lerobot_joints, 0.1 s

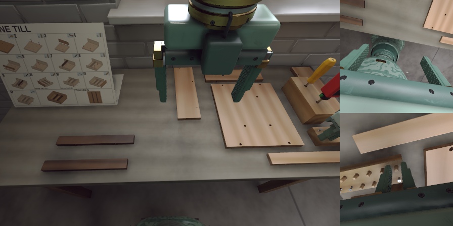R joints 43 84 -50 96 108 -86 34, 409 -528 45, 0 0 -100, -3 100 0, 20. L joints 135 5 -91 103 155 -102 128, 345 -50 331, 0 0 -100, 0 -100 0, 110. Torso joints 259. Base. Head 0 55. Camera 172 0 522, 57 0 -82, 0 -100 0
{"right_j1.pos": 42.9, "right_j2.pos": 84.3, "right_j3.pos": -49.9, "right_j4.pos": 95.8, "right_j5.pos": 108.3, "right_j6.pos": -86.3, "right_j7.pos": 34.0, "right_grip.pos": 18, "left_j1.pos": 134.9, "left_j2.pos": 4.9, "left_j3.pos": -91.3, "left_j4.pos": 102.8, "left_j5.pos": 155.0, "left_j6.pos": -102.0, "left_j7.pos": 127.5, "left_grip.pos": 100, "t1.pos": 258.6, "forward.pos": 0.0, "left.pos": 0.0, "turn_left.pos": 0.0, "pan.pos": 0.0, "tilt.pos": 55.0}

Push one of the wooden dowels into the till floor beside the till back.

{"right_j1.pos": 43.0, "right_j2.pos": 84.3, "right_j3.pos": -49.8, "right_j4.pos": 95.6, "right_j5.pos": 108.4, "right_j6.pos": -86.5, "right_j7.pos": 34.0, "right_grip.pos": 0, "left_j1.pos": 134.9, "left_j2.pos": 4.9, "left_j3.pos": -91.3, "left_j4.pos": 102.8, "left_j5.pos": 155.0, "left_j6.pos": -102.0, "left_j7.pos": 127.5, "left_grip.pos": 100, "t1.pos": 258.6, "forward.pos": 0.0, "left.pos": 0.0, "turn_left.pos": 0.0, "pan.pos": -0.1, "tilt.pos": 55.0}
